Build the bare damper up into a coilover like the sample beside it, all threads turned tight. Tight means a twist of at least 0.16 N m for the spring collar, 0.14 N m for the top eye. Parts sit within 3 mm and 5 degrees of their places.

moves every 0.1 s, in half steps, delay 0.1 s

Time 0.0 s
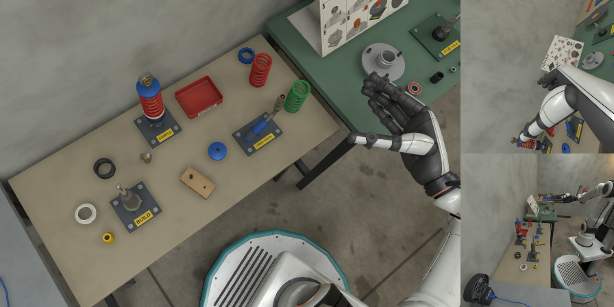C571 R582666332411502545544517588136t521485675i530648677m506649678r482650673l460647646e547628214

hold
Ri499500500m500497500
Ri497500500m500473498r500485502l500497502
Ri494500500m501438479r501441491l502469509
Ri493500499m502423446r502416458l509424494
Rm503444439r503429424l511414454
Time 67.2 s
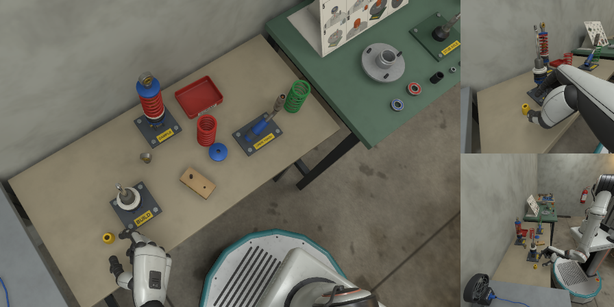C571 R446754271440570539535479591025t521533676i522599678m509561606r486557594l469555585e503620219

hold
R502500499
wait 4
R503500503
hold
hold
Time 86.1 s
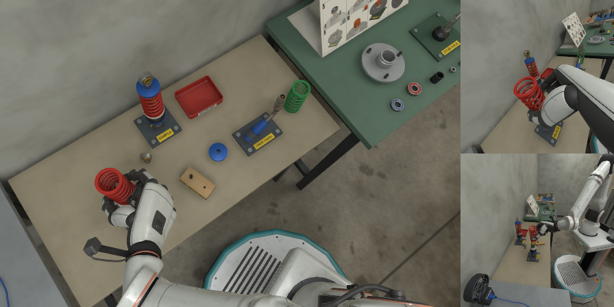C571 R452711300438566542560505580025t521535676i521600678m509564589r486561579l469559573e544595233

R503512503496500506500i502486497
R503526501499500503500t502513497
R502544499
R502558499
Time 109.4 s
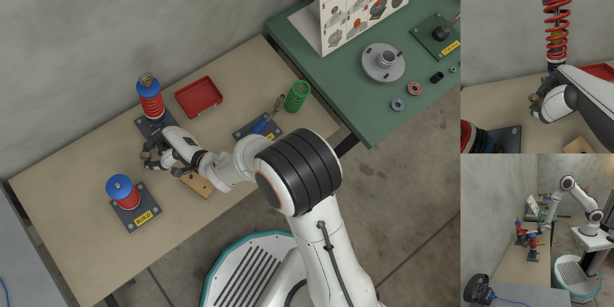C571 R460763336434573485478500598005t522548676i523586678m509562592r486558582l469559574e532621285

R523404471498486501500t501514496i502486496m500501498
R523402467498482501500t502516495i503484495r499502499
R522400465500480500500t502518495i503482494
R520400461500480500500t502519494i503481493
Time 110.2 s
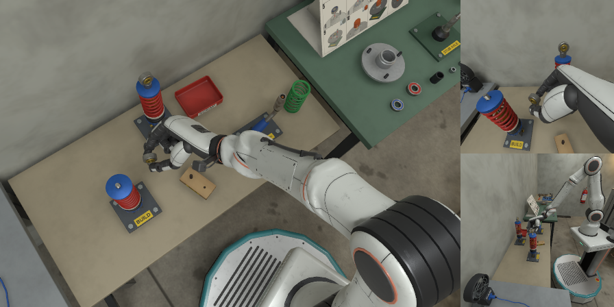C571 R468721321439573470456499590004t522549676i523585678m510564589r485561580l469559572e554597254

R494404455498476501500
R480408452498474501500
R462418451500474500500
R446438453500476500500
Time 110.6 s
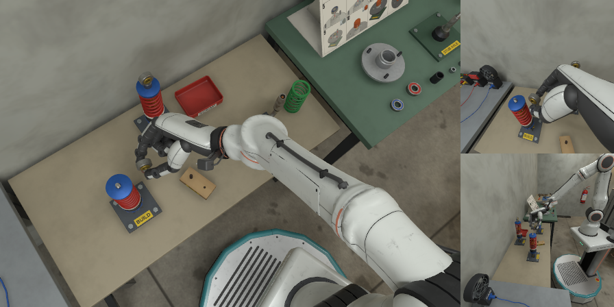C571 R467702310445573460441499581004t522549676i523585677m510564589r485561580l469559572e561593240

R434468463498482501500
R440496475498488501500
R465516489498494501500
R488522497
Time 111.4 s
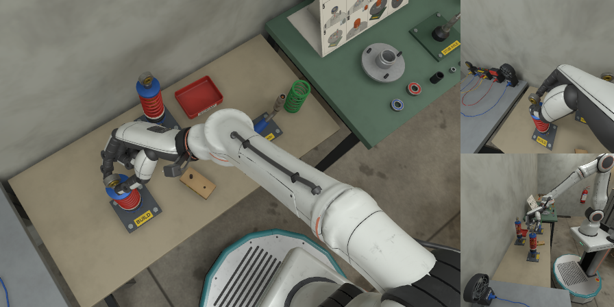C571 R453697301451573452430500572004t522549676i523585677m510564589r485561580l469559572e558593242

hold
hold
R503500501502498499500
R503502503504496498500
R503508503502496499500
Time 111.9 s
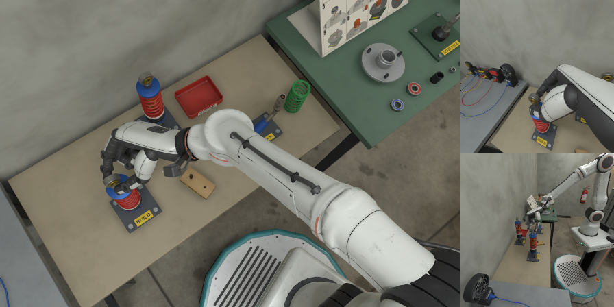C571 R453698301452574453430500571004t522549676i523585677m510564589r485561580l469559572e558593242

R503514501
R502516499500498500500
R502512499
R502508499
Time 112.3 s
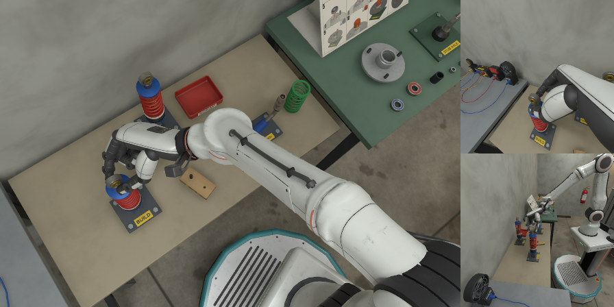C571 R453701302453574452428500570004t522549676i523585677m510564589r485561580l469559572e556594244

hold
R502500499
hold
hold
R502500499500510500500
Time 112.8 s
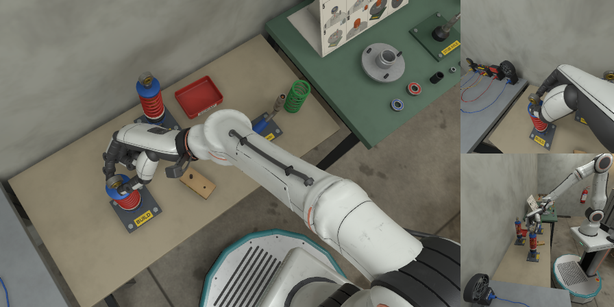C571 R453702302453574452428499570004t522549676i523585677m510564589r485561580l469559572e556594245

R503500497500520500500
R505498496500528500500
R505500496500530500500
R504498494500530500500
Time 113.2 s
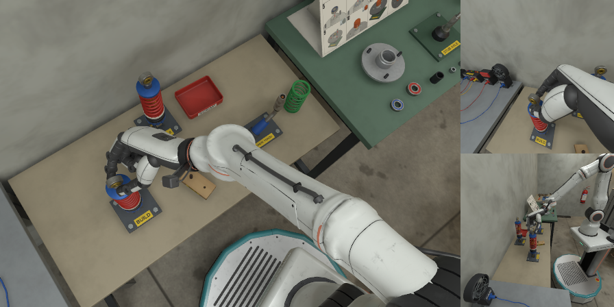C571 R453702302446574460440500580004t521549676i523585677m510564589r485561580l469559572e559593240

R504496494500530500500
R502494495502530499500
R503492497502528499500
R503490497500522500500
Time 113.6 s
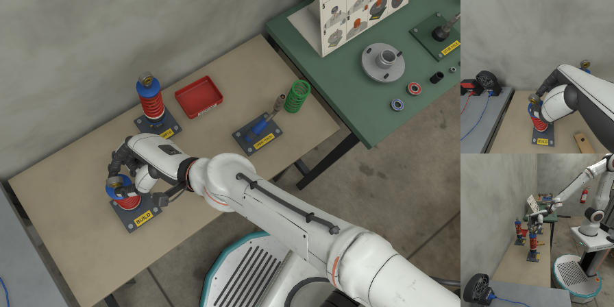C571 R453702301439574474460499592004t521549676i523585677m510564589r485561580l469559572e564592232

R503492497500516500500
R504494498500510500500
hold
hold
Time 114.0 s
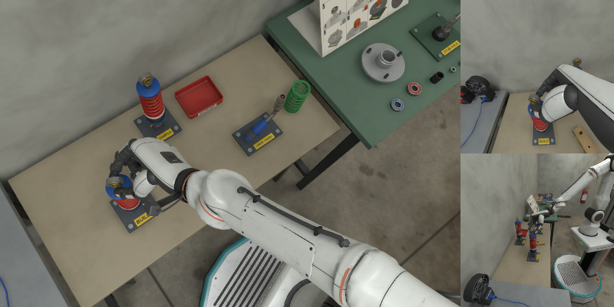C571 R453701301437575480470500595004t520549676i522585677m510564589r485561580l469559572e567592229

Rt502514496i502486496
Rt501505499i501495499
Rt500499500i500501500
Rt500499500
Rt501499500i500501500
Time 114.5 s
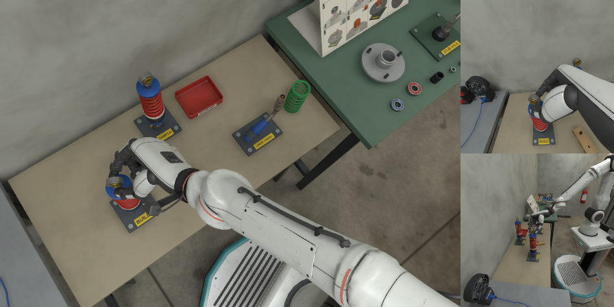C571 R453701301436575480470500595007t519547676i522587678m510564589r485561580l469559572e567592229

Ri500501500
R503502497
R510506487493500499500
R519512479486500497500
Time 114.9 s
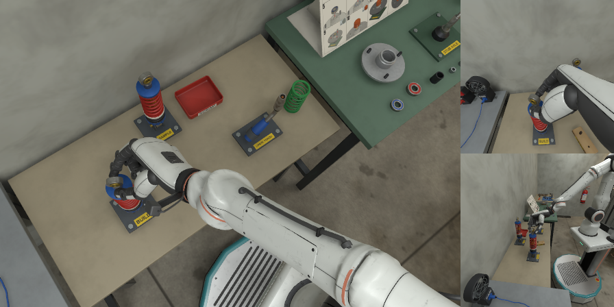C571 R454701301436575480470500595008t520547676i522589678m510564589r485561580l469559572e567592229

R534512488488500497500i500496499r501500500l499500500
R544510501i500491498
R525504524i501488497
R493500544t500499500m500500502r500499501l501499501
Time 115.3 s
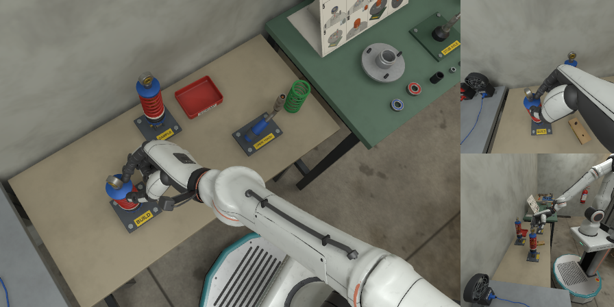C571 R460703300438574475470507595008t520547676i522589678m510564589r486560580l468559572e570592226

R448502535t501498500i500499500m500499507r499500505l501500502
R414502506i499502501m500496508r499498505l501499506
R443498463t503499500m499499509r500498510l501498505
R495494437t509510499m499500507l501498504
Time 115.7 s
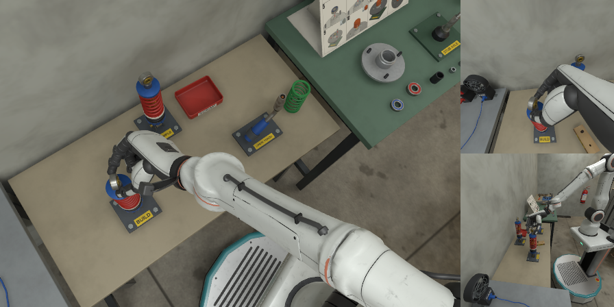C571 R449703304438574474469508595016t516536677i522588678m510561596r486559584l468558576e562592234

R555494460t505506499r500498504l501500502
R582496504t501501500m500500504r500500502l501500502
R558504539l500500502
R511504547t499499500i501487497l500500502
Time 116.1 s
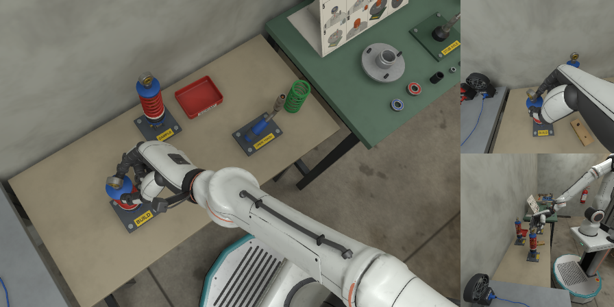C571 R459703300438574475470507595011t522545676i521593679m509561602r486557591l469557580e569592227

R452502535i500498499m500501501r500500501l500500502
R415500505m500501502r500500502l500500502
R444498465i499502501
R498496438t507510499i500501501l501499501
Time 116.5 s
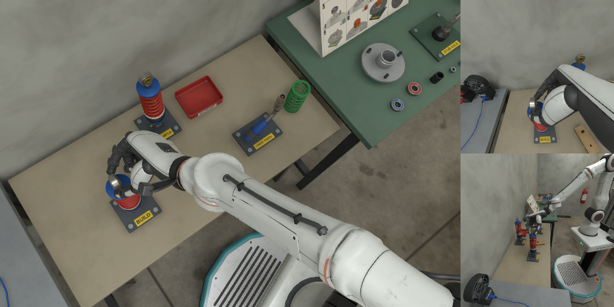C571 R449703304438574474469508595018t517536677i522588677m509562604r486557593l469557582e562592234

R555494460t504508499l501499501
R582496504t501502500
R558502539t499500500i500489497l500499501
R509504548i500487497
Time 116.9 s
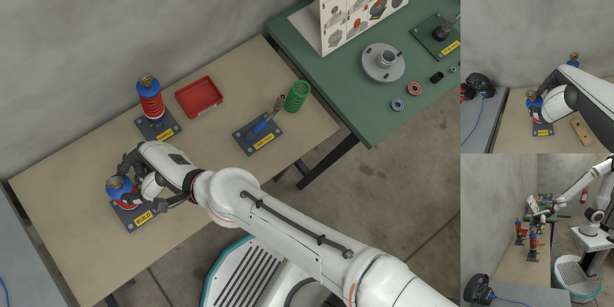C571 R459703300438574475470507595011t522545676i522593679m509562605r486557593l470556583e569592227

R449502534t499499500i500497499l500500501
R415502505i500500501
R446498464t502501500i500502501
R496496439t508510499
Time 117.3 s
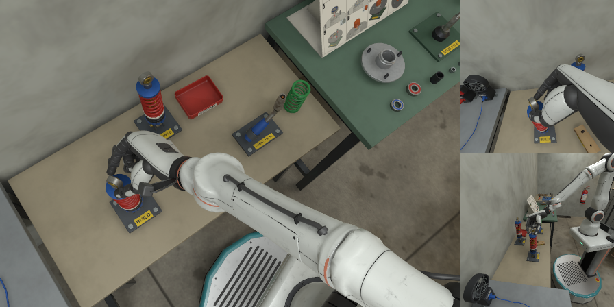C571 R449703303438574474469508595018t517536677i522588678m509562605r486558594l469556584e562592234

R555494460t505507500
R583496506t501501500
R558502539i500489498
R509502548t498499500i500487497
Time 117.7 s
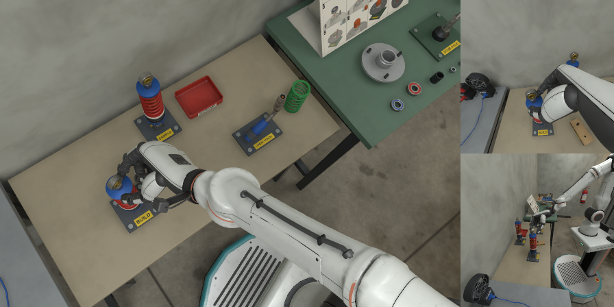C571 R459703300438574475470507595011t523545677i522593679m509562605r486558593l469556584e569592227

R450502536i500497499m500500501
R415502505i500501500
R446498464t502501500
R498494438t507510499
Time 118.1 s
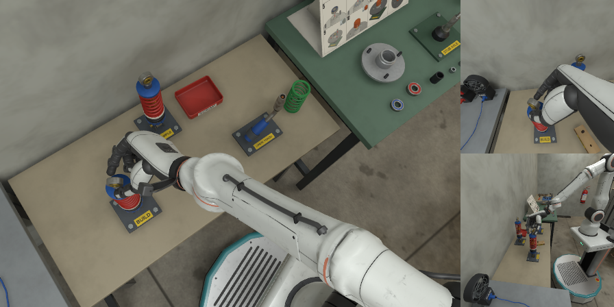C571 R449703304438574474469508595017t518537678i522588678m509562606r486558594l469556584e562592234

R556494459
R580496505
R557502537t499500500i501489498
R511502547i501487498
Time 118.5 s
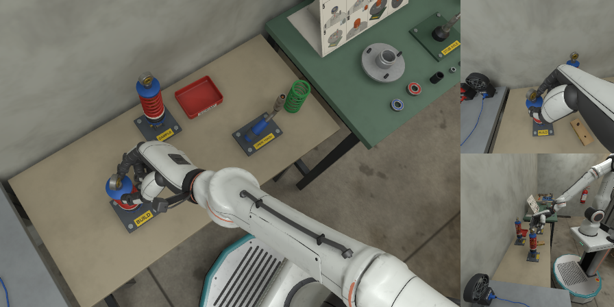C571 R459703300438574475470507595012t522544677i522593679m509562606r486558594l469556584e569592227

R450502536i500497500
R414502508i499501500
R444500465t502501500
R500494437t508511499
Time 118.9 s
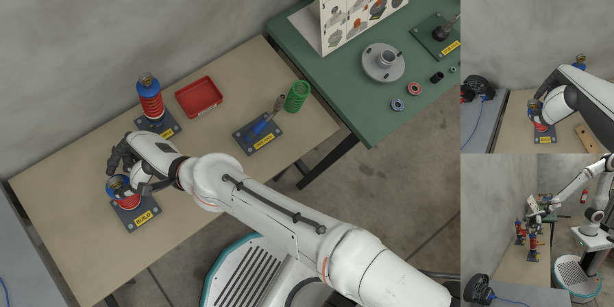C571 R449703304438574474469508595017t518537678i522588678m509562606r486558594l469556584e562592234

R556494459i500501500
R580496505t500501499m499499500
R557502537t499499500i501489498
R509502548i501488498
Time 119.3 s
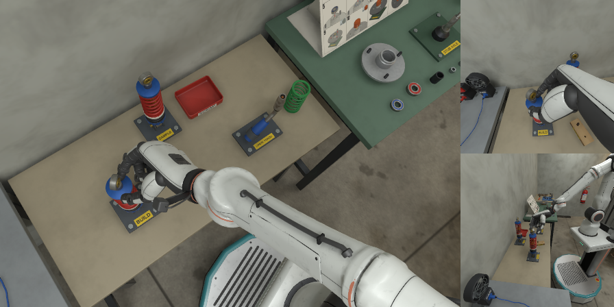C571 R459703300438574475470507595011t522545676i522593679m509562606r486558594l469556584e569592227

R450502536i500497499
R415502505i499500500
R443498463i499502500
R498494438t506511498
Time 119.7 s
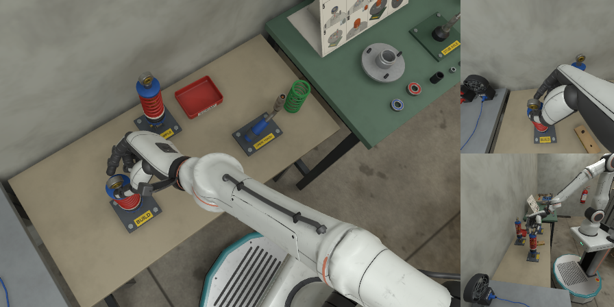C571 R449704304438574474469508595017t518537678i522588678m508562606r486558594l469556584e562592234

R558494458i500501500
R582496504t500501500
R559502536i502490498
R509502546i502488498
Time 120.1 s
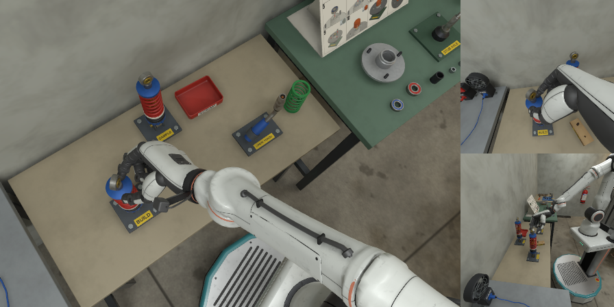C571 R459703300438574475470507595011t521544676i522593679m508562606r486558594l469556584e569592227

R450502536i500498500m499500500
R414502506
R444500465
R500494439t507511498i500501500
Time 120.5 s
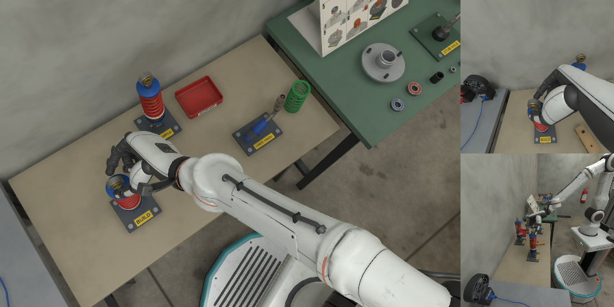C571 R448704304438574474469508595016t518537678i523588678m508562606r486558594l469556584e562592234

R556494459t502504499
R580496505t501500500
R557500537i501490498m499500500
R509502548t499499500i501487497
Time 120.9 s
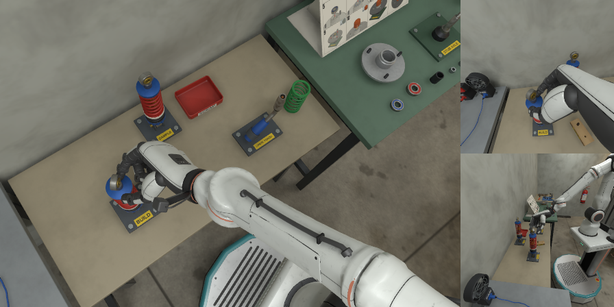C571 R459703300438574475470507595012t522544677i523594679m508562606r486558594l469556584e569592227

R451502534i501497500m499500500
R415502505i501500500m499500500
R444498465m499500500
R496496439t507510499i501501500m499500500
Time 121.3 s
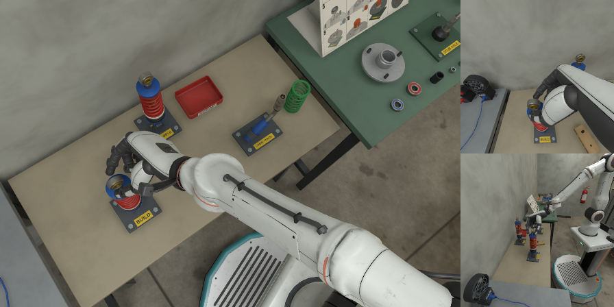C571 R449704304438574474469508595017t518537677i525588678m506562606r486558594l469556584e562592234

R556494459m499500500
R581496503t501501500
R562500528i500490498
R526502530i500486497m499500500
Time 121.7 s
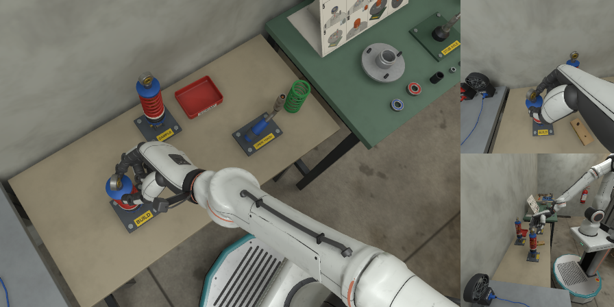C571 R459703300438574475470507595012t522544676i526595679m506562605r486558594l469556584e569592227

R499500524i500496499
Ri501500500m499500500
Rm499500500
hold
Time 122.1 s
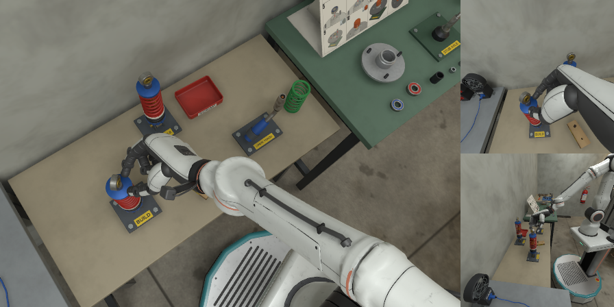C571 R460703303438574474470507595009t522544677i527588678m505562605r486558594l469556584e567592229

Rm499500500
Ri500501500m499500500
R499500503i501501500
R492500512m498500500
R472500516
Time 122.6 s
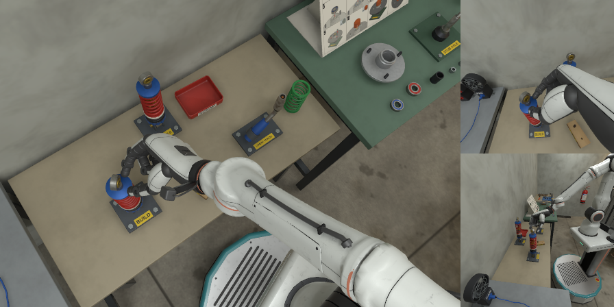C571 R460703304438574475470507595009t522544677i528588678m504562605r486558594l469556584e567592229

R433500506
R427498481i501501500m499500500
R469496448m498500500
R526494443t505509499
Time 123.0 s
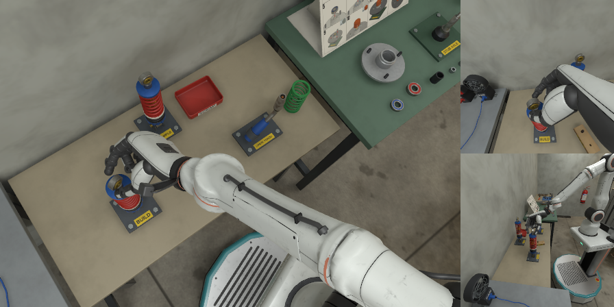C571 R450704304438574474469508595017t518537677i529588678m503562605r486558594l469556584e562592234

R571494477t501503500i500500501
R573498519i501500501
R550506536499500498500t499499500i498491498
R514506529i497487497m499500500
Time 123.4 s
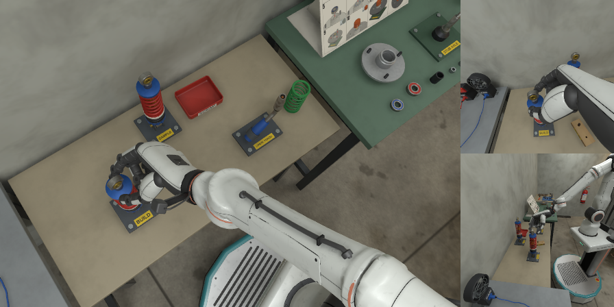C571 R458703300437574475470506595014t522545677i532599681m501562606r486558594l469556584e569592227

R498500516i498494499r500499500
Ri499498500r499499500
Ri500499500
hold
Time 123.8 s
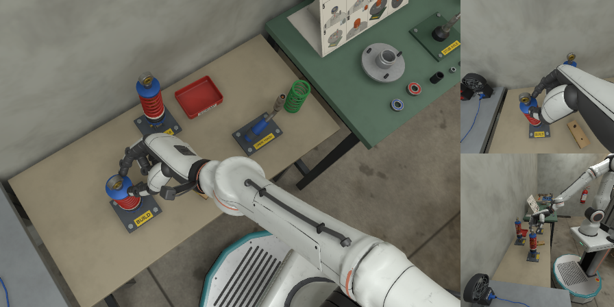C571 R460703303438574474469507595010t522544677i531590679m501561605r486557593l469556584e567592229

hold
R504498498497506503500
R505496496492512506500l501500500
R506494493489520509500
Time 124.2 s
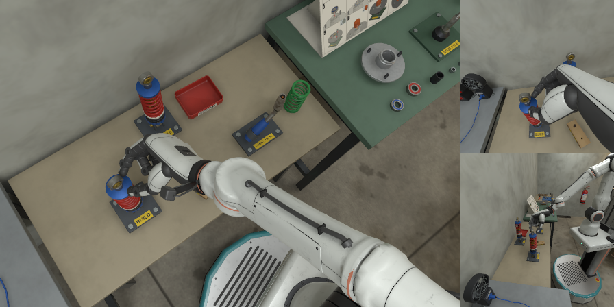C571 R460703303437573475471508595010t522544677i532590679m501561605r485557593l469556584e568592228

R508492492488524512500
R510496492488522512500
R504494494491518510500r499500500
R494492492493512505500
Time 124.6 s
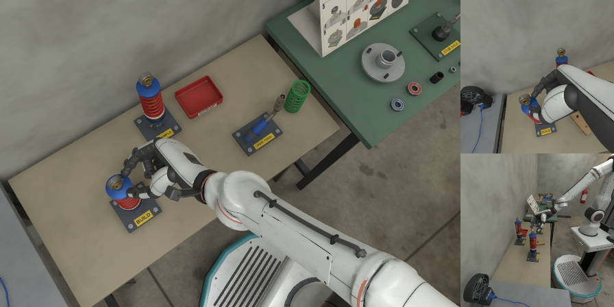C571 R461701302428566480486515598010t522544677i532590679m501561605r485557593l470556584e571592225

R484488492497504503500
R472490496
R466494506500500500500i499499500
R465494510i498497499
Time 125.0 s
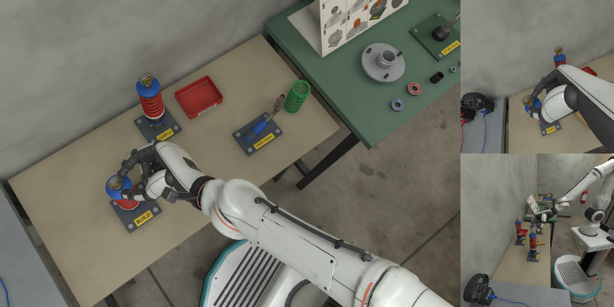C571 R459700301425563482492518598011t522544677i531592679m501561605r484557594l469556584e572592225

R479500513
R488498514i499498500
R487498516i500499500
R486498519t503506499
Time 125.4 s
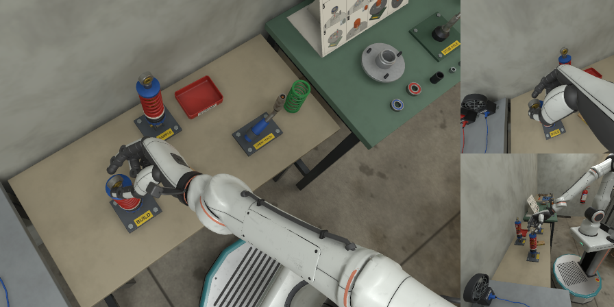C571 R453699303425564482491517598015t519539677i531590678m501561605r484557594l469556584e568592228

R487496521t504509499
R490496517t506514498
Rt508518498
Rt509522497
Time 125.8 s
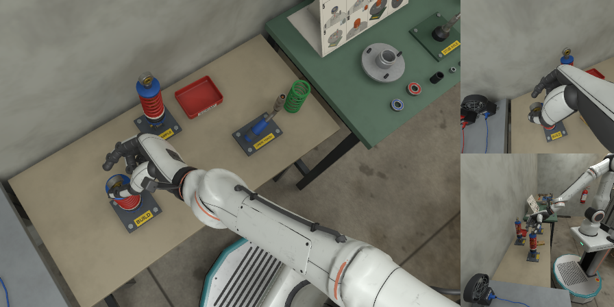C571 R451700305425564481490517598023t516531678i532590678m501561605r484557594l469556584e565592231

Rt510524496
Rt511526495
R497494512t511528494
Rt512530493
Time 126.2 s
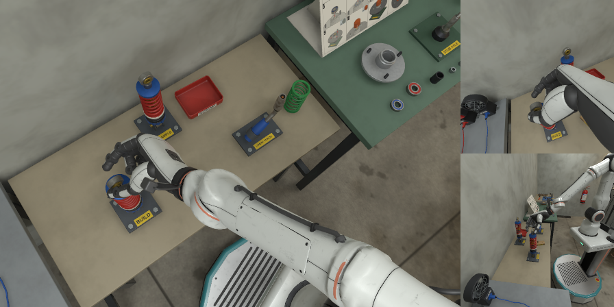C571 R451700305425564481490517598022t517532678i532590678m501561605r484557594l469556584e565592231

Rt512531493
Rt512533492
Rt512534491
Rt513535490
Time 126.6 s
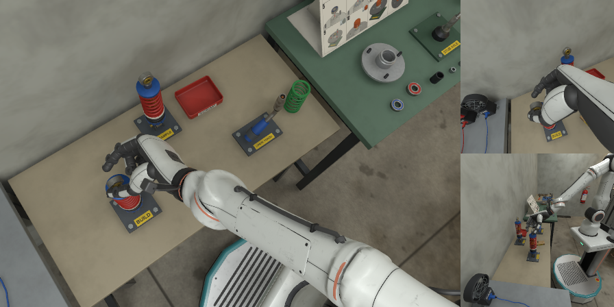C571 R451700304425564481490517598020t518534678i532590678m501561605r484557594l469556584e565592231

Rt513537490
Rt513538489
Rt513539488
hold
Rt513540488
Rt514540488
hold
Rt514539487
R497490519
